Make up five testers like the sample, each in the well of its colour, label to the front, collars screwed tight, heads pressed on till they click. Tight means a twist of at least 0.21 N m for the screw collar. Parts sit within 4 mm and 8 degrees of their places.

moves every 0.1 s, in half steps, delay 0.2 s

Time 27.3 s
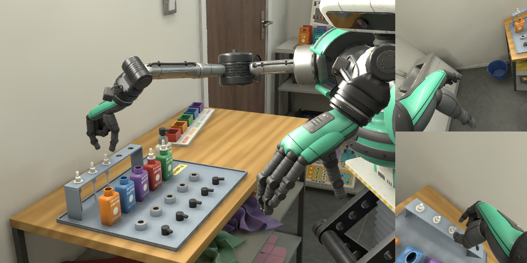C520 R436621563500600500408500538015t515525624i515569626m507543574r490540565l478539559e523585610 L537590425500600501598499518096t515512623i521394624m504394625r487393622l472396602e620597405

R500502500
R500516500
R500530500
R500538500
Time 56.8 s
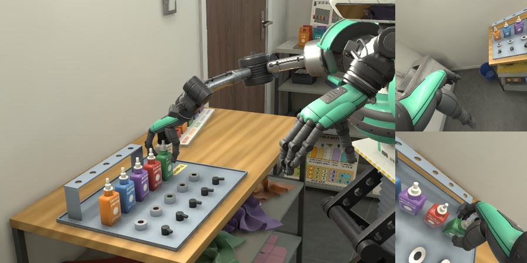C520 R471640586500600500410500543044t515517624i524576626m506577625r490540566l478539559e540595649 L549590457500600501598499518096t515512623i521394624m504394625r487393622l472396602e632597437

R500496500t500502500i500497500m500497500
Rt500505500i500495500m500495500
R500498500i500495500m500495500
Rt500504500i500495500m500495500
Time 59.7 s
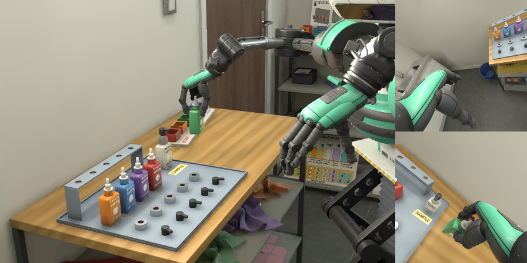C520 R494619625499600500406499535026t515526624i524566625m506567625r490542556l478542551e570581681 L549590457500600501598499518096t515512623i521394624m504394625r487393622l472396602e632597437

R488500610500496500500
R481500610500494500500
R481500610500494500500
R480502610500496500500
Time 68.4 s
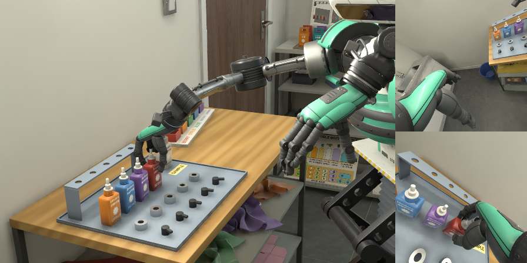C520 R465639571500600500413500549036t515521625i524571626m507572625r490540566l478539559e533594631 L549590457500600501598499518096t515512623i521394624m504394625r487393622l472396602e632597437

R500500500t500500499i499498500m500494500
Rt500502499i499496499m500499499
Rt501515496i498491497m499495497r500500499l501500499
Rt503528492i498486495m499490495r500500497l501500497
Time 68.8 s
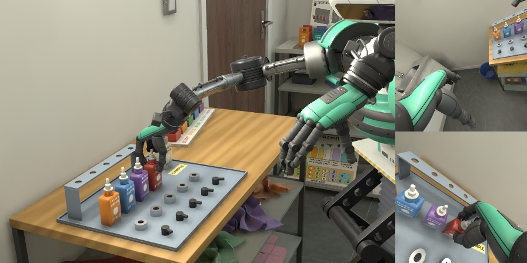C520 R465639571500600500413500549029t515523625i524567626m507568626r490540566l478539559e533594631 L549590457500600501598499518096t515512623i521394624m504394625r487393622l472396602e632597437

Rt504535488i498483494m499486494
Rr500500497
Rr500500497l501501497
R502496500
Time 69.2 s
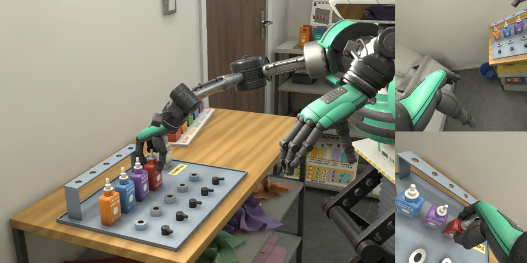C520 R465639571500600500413500549026t515525624i524565626m506567624r490540564l479539557e533594631 L549590457500600501598499518096t515512623i521394624m504394625r487393622l472396602e632597437

R504482503r500500497
R509464508r500501497l500500498
R528452524500498500500
R550450540500494500500
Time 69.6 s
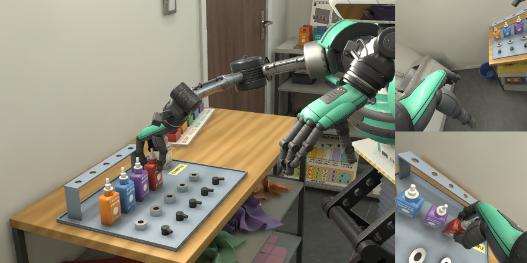C520 R465638571500600500413500549026t515525624i524565626m506567624r490540561l479540554e533594632 L549590457500600501598499518096t515512623i521394624m504394625r487393622l472396602e632597437

R566458559500494500500r500501498l500501498
R572468572500494498500e538488590
R570474582500492498500e548484594
R563476587500490498500i497482494r500501499l500501499e557482596
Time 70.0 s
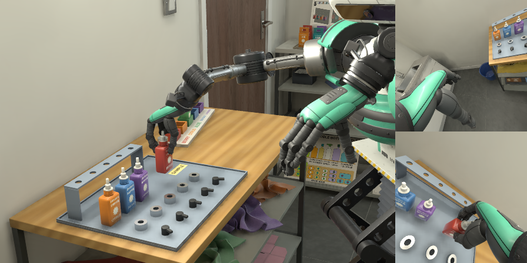C520 R474628579499600500411499546026t515525624i524565626m506567624r490541558l479540553e536591643 L549590457500600501598499518096t515512623i521394624m504394625r487393622l472396602e632597437

R551482595500490498500e568482594
R540488601500492498500e579478590
R525492606500492498500
R510490610500490498500
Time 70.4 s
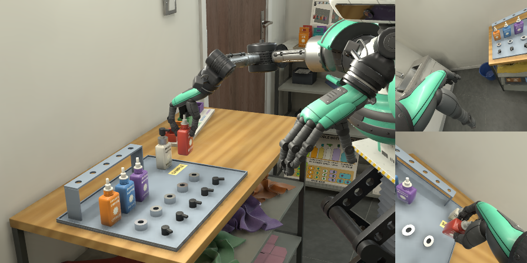C520 R487624597499600500409499541026t515525624i524565626m506567624r490542556l478541551e548588664 L549590457500600501598499518096t515512623i521394624m504394625r487393622l472396602e632597437

R496492609500490498500
R484490607500492500500
R472490605500492500500
R465490603500492500500
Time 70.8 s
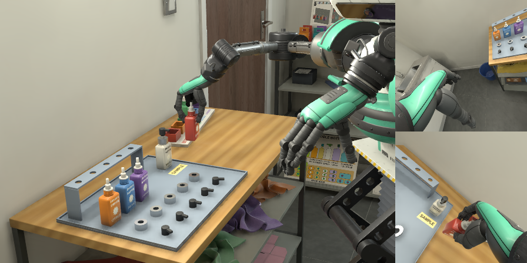C520 R490622620500600500406500534026t515525624i524565626m506567624r490542556l478542551e566582679 L549590457500600501598499518096t515512623i521394624m504394625r487393622l472396602e632597437

R457492602500492500500
R451494597502494500500
R451508587502494500500
R456526571
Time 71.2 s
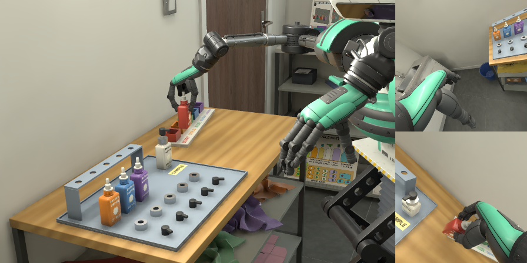C520 R482620642500600500404501528026t515525624i524565626m506567624r490542556l478542551e576578684 L549590457500600501598499518096t515512623i521394624m504394625r487393622l472396602e632597437

R471536547500498502500
R483536525500498502500
R494522509
hold
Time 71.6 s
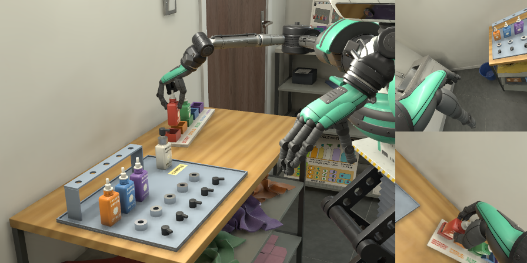C520 R473625658501600500403501525026t515525624i524565626m506567624r490542556l478542551e576579684 L549590457500600501598499518096t515512623i521394624m504394625r487393622l472396602e632597437

hold
hold
R498512502500506500500
R496524501500512500500
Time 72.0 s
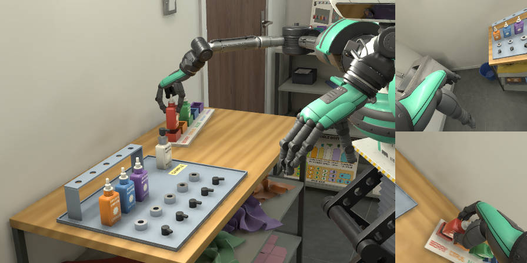C520 R472628659500600500403500525026t515525624i524565626m506567624r490542556l478542551e576580684 L549590457500600501598499518096t515512623i521394624m504394625r487393622l472396602e632597437

R498532500
R500534500
R500534500
R500528500
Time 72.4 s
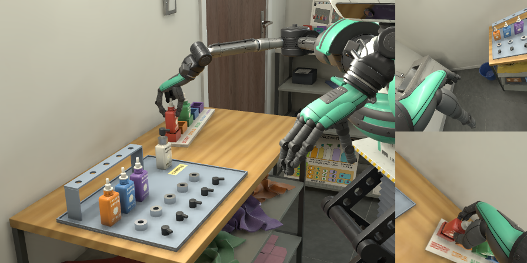C520 R472632659500600500405500530026t515525624i524565626m506567624r490542556l478542551e575581684 L549590457500600501598499518096t515512623i521394624m504394625r487393622l472396602e632597437

R502516500
R500504500
hold
hold
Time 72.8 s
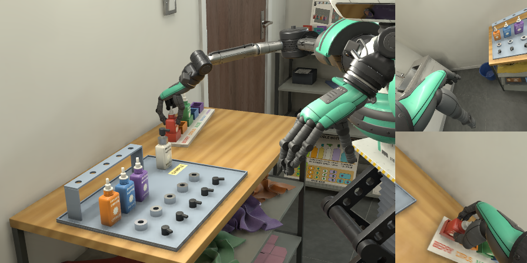C520 R472638659500600500405500530026t514525624i524565626m506567624r490542556l478542551e575582683 L549590457500600501598499518096t515512623i521394624m504394625r487393622l472396602e632597437

Rt502517496i499491498m500493498
R500498500t501500500i500499500m500499500
Rt500499500i500501500m500501500
R500496500t500499500i500502500m500502500
R500482498t500499500i500502500m500502500
R500460498t500498500i500503500m500503500
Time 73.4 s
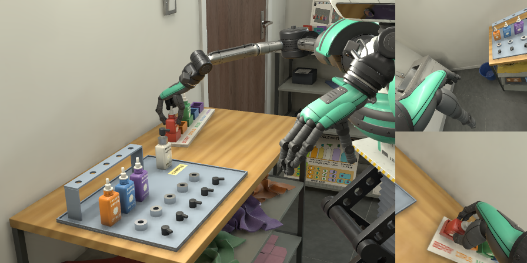C520 R472638659500600500405500530030t514522624i524567626m506568625r490542556l478542551e575582683 L549590457500600501598499518096t515512623i521394624m504394625r487393622l472396602e632597437

R497436495t500493500i500509500m500508500r500500503l500499503
R490422486500502500500r500499504
R476430463t501496500i500506499m500505500r500497505l501498506e466498486
R465450438r500499505l500499504
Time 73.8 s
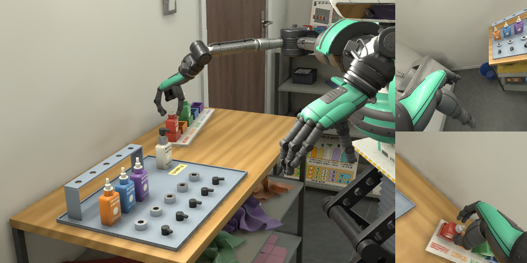C520 R471628658500600500405500530040t514519625i524573626m506574625r490542558l478541552e575581683 L549590457500600501598499518096t515512623i521394624m504394625r487393622l472396602e632597437

R459472415500502500500r500499504l500500502
R461488401t500501500r500501503l500500502
R468496396500502500500r500500502
R475496394500502500500r500500502
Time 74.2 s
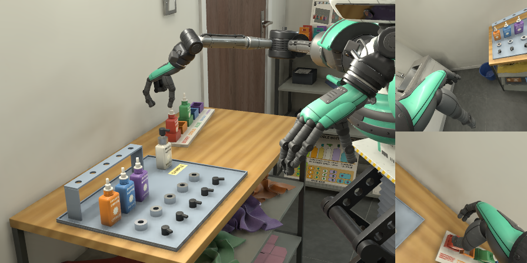C520 R464619644500600499405500531045t515516624i524577625m506577625r490540564l478540557e565582678 L549590457500600501598499518096t515512623i521394624m504394625r487393622l472396602e632597437

R483496393502504500500l500500502e443508447
R490496392e445502443
R494496391500502500500e450502442
R496496391500502500500l501500500e452504438
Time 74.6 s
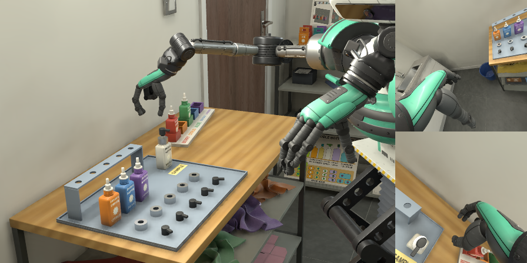C520 R460618621500600500406500533044t515517624i524577625m506577625r490540566l478539559e551585667 L549590457500600501598499518096t515512623i521394624m504394625r487393622l472396602e632597437

R498496392500504500500e454504432
R500496392e458500429
R502496391500502500500e461498426
R502496391500502502500e464498420
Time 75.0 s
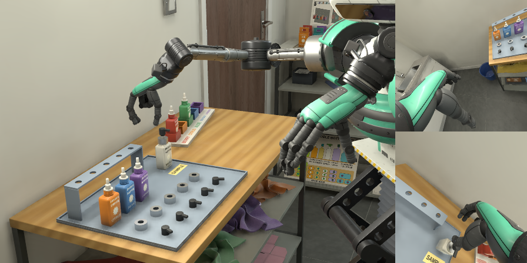C520 R459617598500600500407500535044t515517624i524577625m506577625r490540566l479539559e540585653 L549590457500600501598499518096t515512623i521394624m504394625r487393622l472396602e632597437

R500498390e469498415
R497496394500502500500e474494410
R496504400500502500500e480494411
R497514408
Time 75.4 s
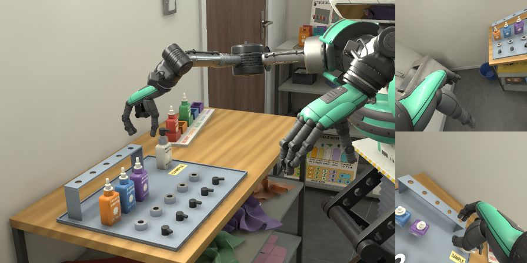C520 R459617575500600500407500537044t515517624i524577625m506577625r490540566l479539559e533585636 L549590457500600501598500518096t515512623i521394624m504394625r487393622l472396602e632597437

R494520432
R496520457
R498512479
hold
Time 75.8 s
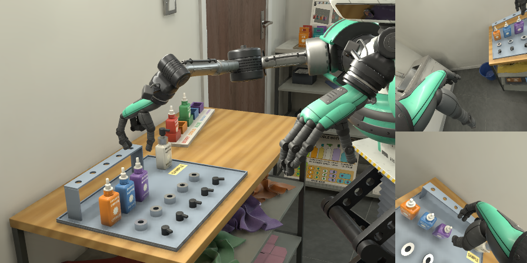C520 R458620558500600501407500538044t515517624i524577625m506577625r490540566l479539559e530584619 L549590457500600501598499518096t515512623i521394624m504394625r487393622l472396602e632597437

hold
hold
R500514500
R500530500
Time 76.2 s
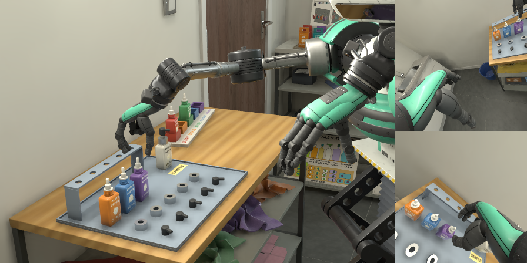C520 R458621556500600500407500537044t515517624i524577625m506577625r490540566l479539559e530585616 L549590457500600501598499518096t515512623i521394624m504394625r487393622l472396602e632597437

R500544502
R500548502
R502550502
R502550500
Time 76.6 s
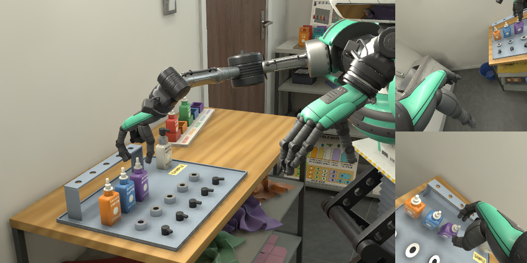C520 R458628556500600500407500537044t515517624i524577625m506577625r490540566l479539559e530587617 L549590457500600501598499518096t515512623i521394624m504394625r487393622l472396602e632597437

R500544500500498500500e504514503
R500536500e502510502
R500518502e502506502
R500506500e502504502
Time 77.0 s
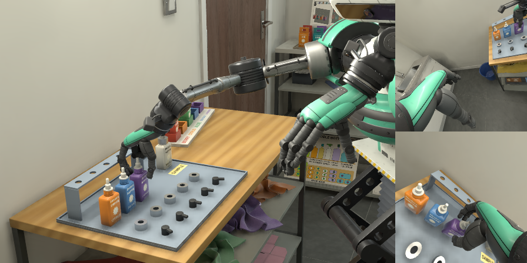C520 R458638556500600500407500537044t515517624i524577625m506577625r490540566l479539559e531592617 L549590457500600501598499518096t515512623i521394624m504394625r487393622l472396602e632597437

R500498500e500498502
hold
hold
R500498500t500503500i500498500m500498500
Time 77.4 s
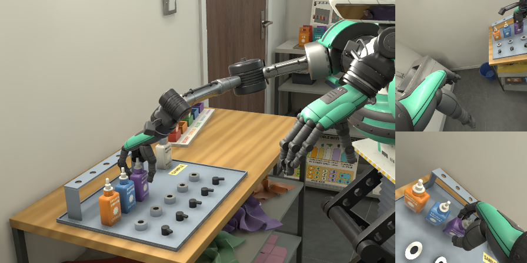C520 R458639556500600500407500537044t515517624i524577625m506577625r490540566l479539559e531593617 L549590457500600501598499518096t515512623i521394624m504394625r487393622l472396602e632597437

Rt500505500i500496500m500495500
Rt500505500i500496500
Rt500505500i500496500m500495500
Rt500504500i500496500m500495500
Rt500504500i500496500m500495500
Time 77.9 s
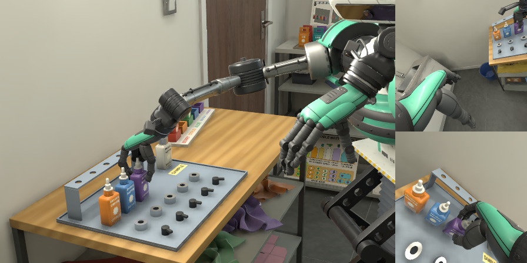C520 R458639556500600500407500537036t515522624i524573625m506572625r490540566l479539559e531592617 L549590457500600501598499518096t515512623i521394624m504394625r487393622l472396602e632597437

Rt500504500i500496500m500495500
Rt499500500i500496500m500501500
Ri500499501
Rt501513497i499496499m500494498r500500499l500500499
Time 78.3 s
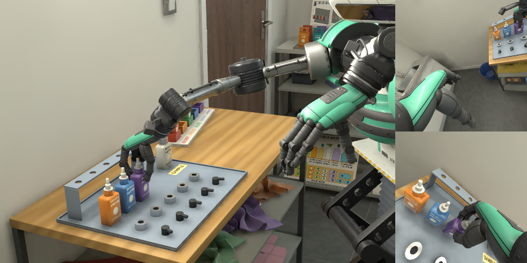C520 R458639556500600500407500537029t515524625i524569625m506568626r490540566l479539559e531592617 L549590457500600501598499518096t515512623i521394624m504394625r487393622l472396602e632597437

Rt503526492i498490497m499487496r500500497l500500497
Rt504534487i498485495m499483494
Rr500500497
R502496500i498484495r500500497l501500498
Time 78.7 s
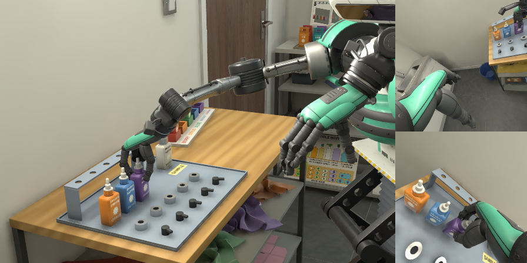C520 R458639556500600500407500537026t515526624i523568625m506568625r491540564l479540557e531592617 L549590457500600501598499518096t515512623i521394624m504394625r487393622l472396602e632597437

R504482503t503531488l501501498
R508464510m500483493r499500497l500501498
R527452529r499500497l500500498
R548448550
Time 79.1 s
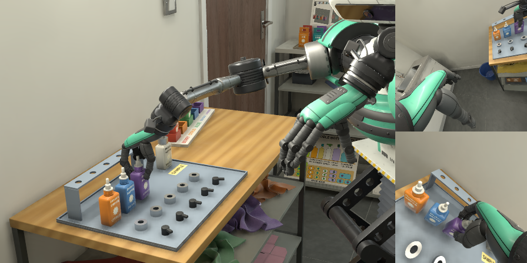C520 R458637556500600500407500537026t515527624i523568625m506568625r491540561l479540555e531592617 L549590457500600501598499518096t515512623i521394624m504394625r487393622l472396602e632597437

R560456570498498500500r500501498l500501498
R566468581
R567474588500498498500e532492602
R562472591r500501499l500501498e539486599
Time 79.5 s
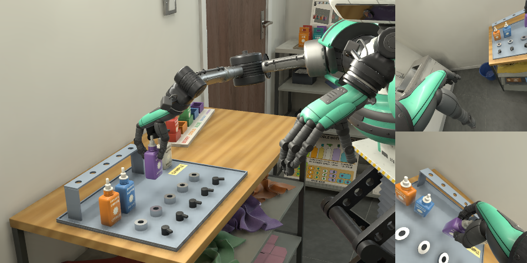C520 R468627568499600499407499536026t515527624i523568625m507568625r490540558l478541553e532591631 L549590457500600501598499518096t515512623i521394624m504394625r487393622l472396602e632597437

R558472594500498498500e547486596
R553476597500498498500e556486594
R548480601500498498500r500501499
R546486602
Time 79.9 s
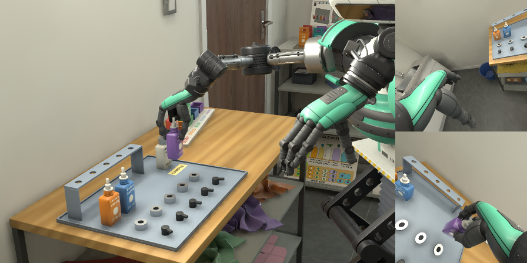C520 R481622587499600499406499534026t515527624i523568625m507568625r490541557l478542551e541589653 L549590457500600501598499518096t515512623i521394624m504394625r487393622l472396602e632597437

R539490605500498498500
R535494608500496498500
R531494609
R527494609500498498500
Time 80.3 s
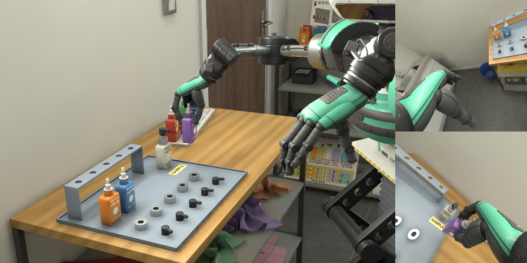C520 R490619609499600500406499533026t515527624i523568625m507568625r490542556l478542550e556585672 L549590457500600501598499518096t515512623i521394624m504394625r487393622l472396602e632597437

R522494610
R520494612500498500500
R516494611500498500500
R512494612502498500500
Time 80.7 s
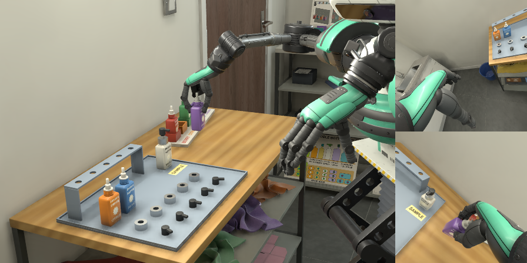C520 R495619633500600500405500531026t515527624i523568625m507568625r490542556l478542550e577578684 L549590457500600501598499518096t515512623i521394624m504394625r487393622l472396602e632597437

R508494611502498500500e573476510
R505494613500498500500
R502494612500498500500
R502496612500498500500
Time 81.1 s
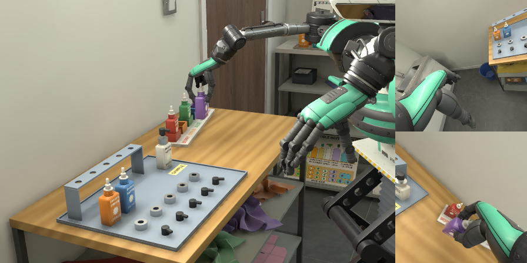C520 R497618656500600500404500529026t515527624i523568625m507568625r490542556l478542550e596571689 L549590457500600501598499518096t515512623i521394624m504394625r487393622l472396602e632597437

R498494611500498500500
R495494613500498500500
R494494611
R491496612502498500500
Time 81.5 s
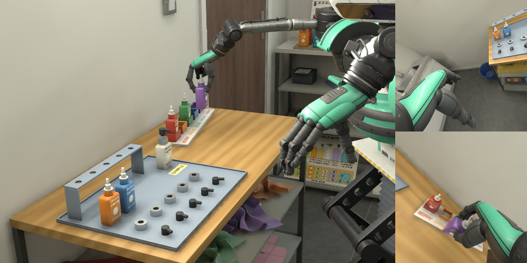C520 R497617680500600499404500528026t515527624i523568625m507568625r490542556l478542550e604568689 L549590457500600501598499518096t515512623i521394624m504394625r487393622l472396602e632597437

R490502610
R490508610502498500500
R488514610
R486518607
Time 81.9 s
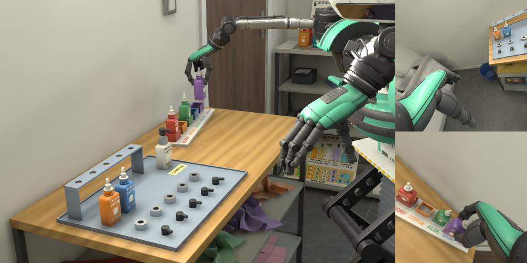C520 R495617704500600500403500526026t515527624i523568625m507568625r490542556l478542550e603568689 L549590457500600501598500518096t515512623i521394624m504394625r487393622l472396602e632597437

R487526601502498500500
R488534587
R491538559
R494536531
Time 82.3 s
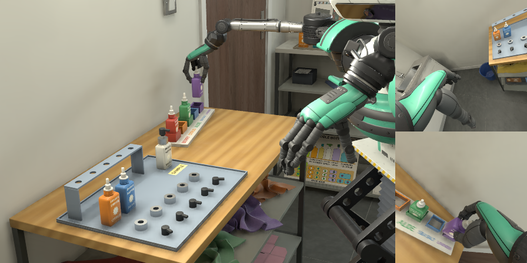C520 R492622726500600500403500525026t515527624i523568625m507568625r490542556l478542550e594572688 L549590457500600501598500518096t515512623i521394624m504394625r487393622l472396602e632597437

R498522512
hold
hold
R500498500
